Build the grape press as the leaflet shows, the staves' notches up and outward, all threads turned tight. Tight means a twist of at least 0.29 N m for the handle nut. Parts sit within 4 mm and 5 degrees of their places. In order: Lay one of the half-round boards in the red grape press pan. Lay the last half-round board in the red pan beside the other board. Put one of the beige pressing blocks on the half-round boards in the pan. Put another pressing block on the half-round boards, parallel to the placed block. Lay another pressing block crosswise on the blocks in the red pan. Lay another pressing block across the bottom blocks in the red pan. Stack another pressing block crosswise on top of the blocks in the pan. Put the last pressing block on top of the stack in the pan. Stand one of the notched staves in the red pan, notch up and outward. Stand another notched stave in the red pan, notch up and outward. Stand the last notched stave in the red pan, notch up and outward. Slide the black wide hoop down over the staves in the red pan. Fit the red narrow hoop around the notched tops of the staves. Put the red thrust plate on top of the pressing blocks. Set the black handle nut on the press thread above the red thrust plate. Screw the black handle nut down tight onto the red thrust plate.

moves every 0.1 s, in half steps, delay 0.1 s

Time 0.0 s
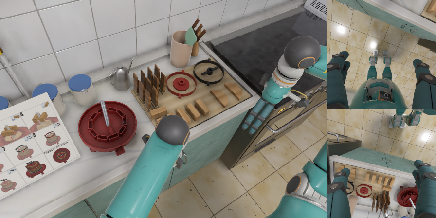C554 R584641351501600500434500425126t500425646i512574647m488574647e651613345 L513665313500600501566500575126t500575645i512426647m488426647e483621245

hold
R500494500e503490493 L500494500
R501482498e508470477 L501480498e493502506
R503464497502500501500e510446465 L503462497502500501500e492498509
R504450495502500501500e509432458 L503450499e499484508
R502440496501500503500e507426453 L503438499501500503500e507470505
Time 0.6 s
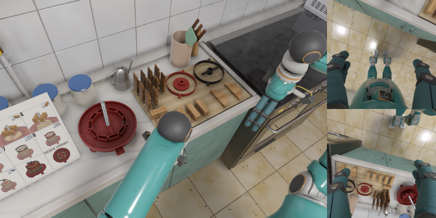C554 R585635351500600500434500425126t500425646i512574647m488574647e652607340 L513659312499600501566499575126t500575645i512426647m488426647e482620246

R501446498e503430458 L501446498e509468504
R503454499502500501500e504434465 L501454498e510464498
R503458499e504438471 L501458498500500500500e510464496
R501458498e503440477 L502456501e513462495
R500458500e502444486 L500458500e518462494
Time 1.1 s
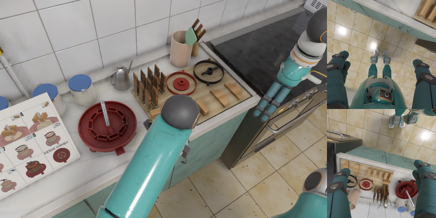C554 R585622350499600501434500425126t500425646i512574647m488574647e653588330 L513646312498600502566500575126t500575645i512426647m488426647e485611246

R497462501e501448492 L500464500e518466493
R496470505e498450495 L497474503e521472492
R493486506498500499500e494458498 L496490505499500497500e520482493
R491504507496500498500e490480504 L494508504497500497500e508504501
L494512504
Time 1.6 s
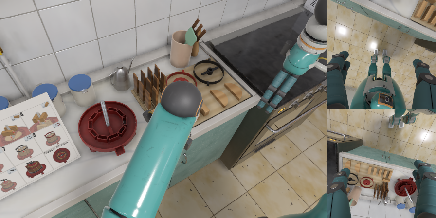C554 R585613351500600501434500425126t500425646i512574647m488574647e653575327 L513637312499600502566500575126t500575645i512426647m488426647e490602245

hold
R503494499
R503496497500500500500
E500515
hold
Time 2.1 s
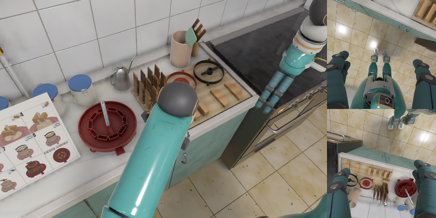C554 R584614351501600499434500425126t500425646i512574647m488574647e652574328 L513638313500600500566500575126t500575645i512426647m488426647e490604245

L500500500
hold
hold
hold
R500498500 L500498500 B501500500
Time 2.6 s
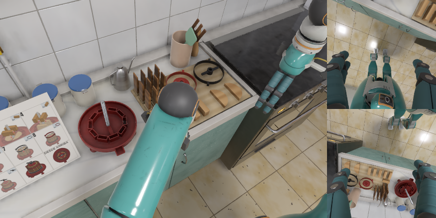C554 R584614351501600499434500425126t500425646i512574647m488574647e652574328 L513639313500600501566500575126t500575645i512426647m488426647e490604245

B507501500
B518502500
B530503501
B542504502
B551506502
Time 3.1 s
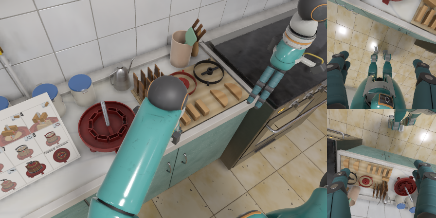C554 R577614356501600500434500425126t500425646i512574647m488574647e646574332 L505638317499600501566500575126t500575645i512426647m488426647e484604249

B557506501
B562507501
B565507502
B564507502
B561506502
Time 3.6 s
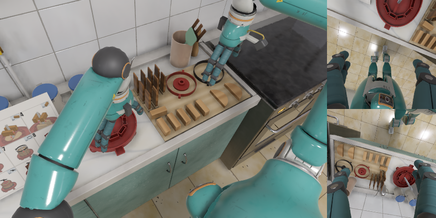C554 R548614375501600499435500424126t500425646i512574647m488574647e620574350 L477638336500600501565500576126t500575645i512426647m488426647e458604266

B555506501
B548505501
B539504501
B529503501
B517502500
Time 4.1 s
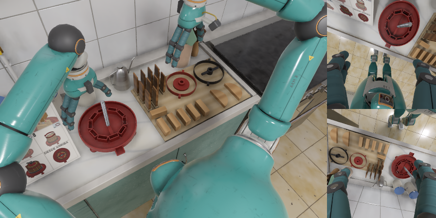C554 R527614390501600499435500424126t500425646i512574647m488574647e595574367 L456639350500600500565500576126t500575645i512426647m488426647e434604282

hold
hold
hold
hold
hold
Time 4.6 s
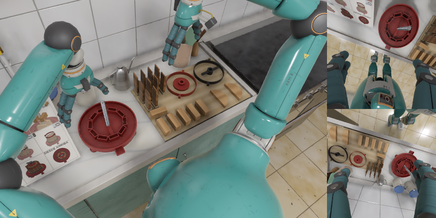C554 R524614391501600500435500424126t500425646i512574647m488574647e592574369 L453638352499600501565500576126t500575645i512426647m488426647e431604284

hold
hold
hold
hold
hold
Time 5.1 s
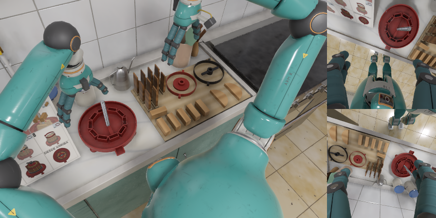C554 R524614391501600499435500424126t500425646i512574647m488574647e592574369 L453638352500600501565500576126t500575645i512426647m488426647e431604284

E497504
E483523
E463552
E446578
E441586
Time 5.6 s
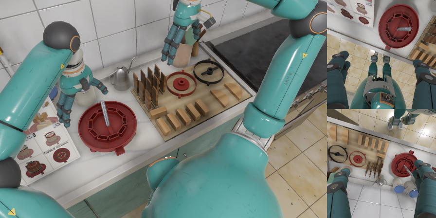C554 R524614392501600499435500424126t500425646i512574647m488574647e592574369 L453638352500600501565500576126t500575645i512426647m488426647e431604284

E451570
hold
hold
hold
hold
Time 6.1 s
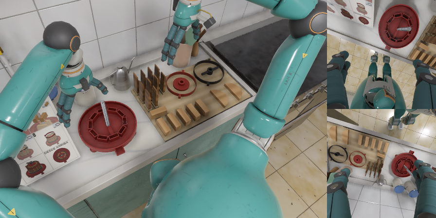C554 R524614392501600499435500424126t500425646i512574647m488574647e592574369 L453638352500600501565500576126t500575645i512426647m488426647e431604284

hold
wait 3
R502500502500498500500
R507498507502496500500
R512498514502494502500e510502497
R518498518504490502500e513500493
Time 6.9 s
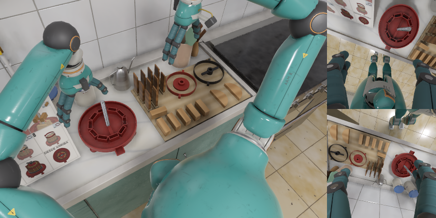C554 R525614393501600500437500423126t500425646i512574647m488574647e592574369 L453638352500600501565500576126t500575645i512426647m488426647e431604284

R523496523504486500500e517502496
R529494528506484501500e521504496
R532496532506482503500e525506497
R538500537506478503500e527508497
R546500540506474501500e531510496
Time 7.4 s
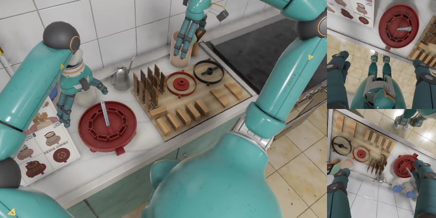C554 R532613400498600504448502414126t500425646i512574647m488574647e597575368 L453638352500600501565500576126t500575645i512426647m488426647e431604284

R551502542506472501500e533512496
R553502543506470501500e535514496
R557506545506466499500e534516498
R561512546506464499500e536520498
R565518546506462499500e538522499
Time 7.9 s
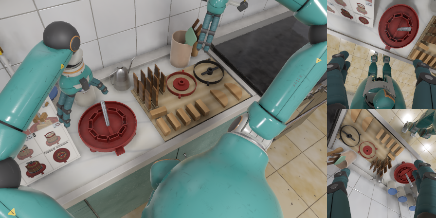C554 R545614410496600507472506404126t500425646i512574647m488574647e607579367 L453638352500600501565500576126t500575645i512426647m488426647e431604284

R567522544504458497500e538524501
R567526542502454496500e536526502
R566534540503452494500e534530506
R562540538503450494500e533534508
R558544535501448494500e531534508
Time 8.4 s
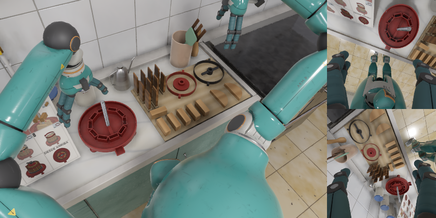C554 R564622423494600508516509402126t500425646i512574647m488574647e617587368 L453639352500600501565500576126t500575645i512426647m488426647e431604284

R556550533501446494500e527534509
R551554530499444494500e525536513
R545556528497442494500e522536515
R541560525497440496500e520536517
R534562520497440496500e516536516
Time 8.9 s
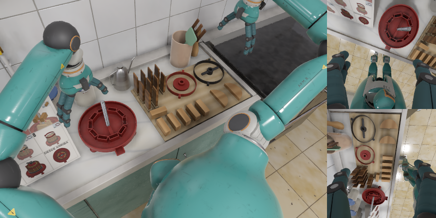C554 R578636431495600503564505423126t500425646i512574647m488574647e624596371 L453638352500600501565500576126t500575645i512426647m488426647e431604284

R528560518497440496500e512536518
R522560515497438496500e510534517
R519558512495440495500e506530519
R515554510495442495500e502528518
R511552509495444495500e500526518
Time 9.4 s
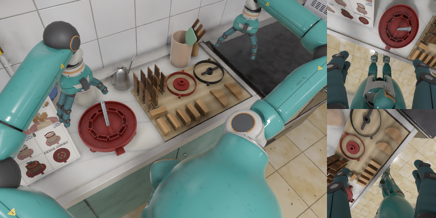C554 R585652435498600496595500469126t500425646i512574647m488574647e628606376 L453638352500600501565500576126t500575645i512426647m488426647e431604284

R507550509495446495500e500524518
R505544507496448498500e500522516
R502540504496452498500e498518514
R502536502494456497500e496516514
R500530504494460497500e497514512
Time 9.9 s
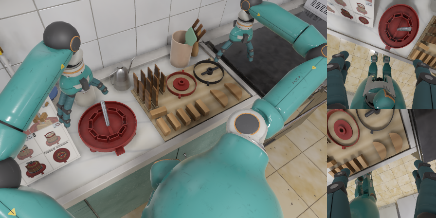C554 R586665436504600491599497517126t500425646i512574647m488574647e628612381 L453638352500600501565500576126t500575645i512426647m488426647e431604284

R500526504496464498500e495512511
R500522502496470500500e497510508
R500518502496476500500e497508506
R500514502498480500500e497506506
R500512500498486498500e498504504
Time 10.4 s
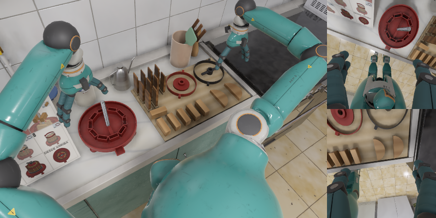C554 R587671437508599489589498545126t500425646i512574647m488574647e626615383 L453638352500600501565500576126t500575645i512426647m488426647e431604284

R500504500500492500500e500502502
R500502500500496500500
hold
hold
R507506505t500506500i500494500m500494500 L497506494500492500500t500494500i500506500m500506500e497490488
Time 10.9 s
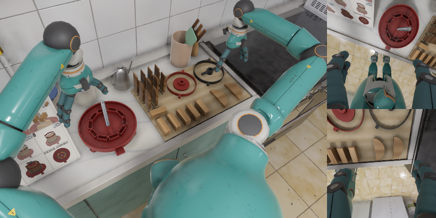C554 R587672437509599489586497550126t500425646i512574647m488574647e626616384 L453638352500600501565500576126t500575645i512426647m488426647e431604284

R519516510t500512500i500488500m500488500 L492512481500480500500t500488500i500512500m500512500e491484473
R536534520t500511500i500489500m500489500 L482526464502464498500t500488500i500511500m500512500e475494453
R549552530t500509499i500490499m500490499 L476544451504450497500t500490500i500511500m500511500
R556564535t500507500i500489500m500489500 L471554442502440496500t500493500i500511500m500511500
R560574537t500506500i500489500m500489500 L467558438502434496500t500495500i500511500m500511500
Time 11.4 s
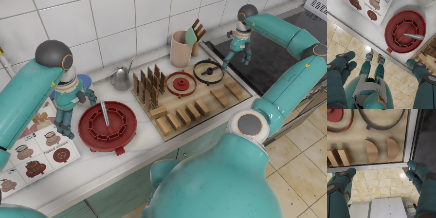C554 R594679441509599488587498550106t500438646i512560647m488560647e626615384 L449644345500600502544498590105t500562646i512439647m488440647e426603275

R556582535500502498500t500506500i500488500m500488500 L467558436502432496500t500495500i500511500m500511500
R545588530t500507500i500489500m500489500 L468560434502430496500t500494500i500511500m500511500
R526590517t500507500i500489500m500489500 L467558436501430494500t500493500i500511500m500511500
R511588507t500508500i500495500m500495500 L467558436501432494500t500492500i500511500m500511500
R502570502t500509500i500495500m500495500 L469556438501436494500t500491500i500512500m500512500
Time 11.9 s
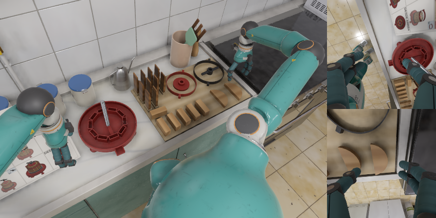C554 R607704449510599488587497549076t500449646i512542647m488542647e621617389 L440662326502600506476495597076t500551646i512458647m488458647e417609254

R500544500t500509500i500496500m500496500 L471552442501440494500t500491500i500512500m500512500
R500520500t500499500i500499500m500499500 L479538457501454494500t500491500i500512500m500512500
Rt500505499i500492499m500492499 L485526472500470496500t500491500i500513500m500513500
Rt500503500i500499500m500499500 L493512487500486500500t500489500i500506500m500506500
R500500500t500505500 L498504496t500488500i500506500m500506500
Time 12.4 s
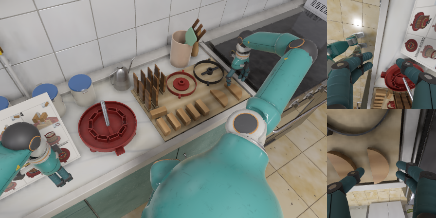C554 R607712449510599488587497549065t500456646i512538647m488538647e618618393 L434672315504600508439496579048t500539646i512474647m488474647e415613238

Rt500503500 L500500500500500500500t500487499i500504499
Lt500496499i500502499m500502499
Lt500493498i500508498m500508498
Lt500497500i500501500m500501500
R500510498 Lt500496500
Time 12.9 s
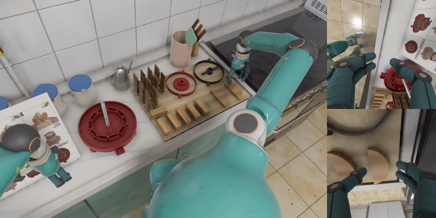C554 R607712449510599488587497549059t500461645i512537647m488537647e618618393 L434672315503600508437496578025t500524645i512482646m488482646e415614237

R498524496500498502500 Lt500500501i500499500m500499500
R497532496 Lt500493498i500505499m500505498
R496534498 Lt500498500i500499500m500499500
R498532498 Lt500496499i500502500m500502500
R500526498 Lt500501501i500497501m500497501
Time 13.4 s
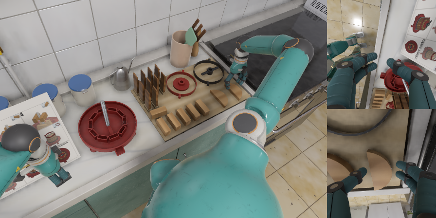C554 R607719448510599488586498550059t500461645i512537647m488537647e616619395 L434672315503600508437496578019t500519645i512483646m488483646e415614237

R500518500
hold
hold
Rt500501500i500499500m500499500
Rt500509500i500491500m500491500
Rt500512500i500488500m500488500
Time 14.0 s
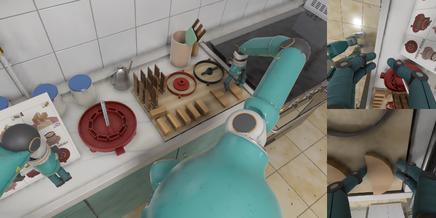C554 R607722448509599488586498550059t500461645i512537647m488537647e615620396 L434672315503600508437496578022t500520645i512481647m488481646e415614237

Rt500512500i500488500m500488500
Rt500503500i500496500m500499500
Rt500510497i500495498m500490497
Rt500520493i500489496m500482495
Rt500526490i500483494m500476493
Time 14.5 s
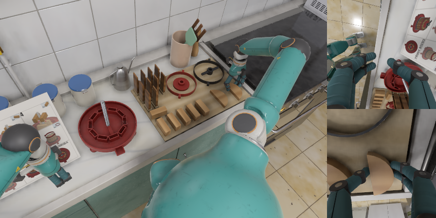C554 R606722448509599488586498550042t500469646i512526647m488532647e615620396 L434672315503600508437496578022t500520645i512481647m488481646e415614237

Rm500476493
R500488500t500526490i500482494m500473492
R500470500
R495462495
R483466492
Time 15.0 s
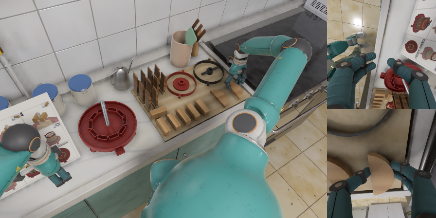C554 R607719448509599488586498550039t500472645i512524646m488531647e616619395 L434672315503600508437496578022t500520645i512481647m488481646e415614237

R461468485
R436464476
R419458468e514500488
R410454463500502500500
R406452462
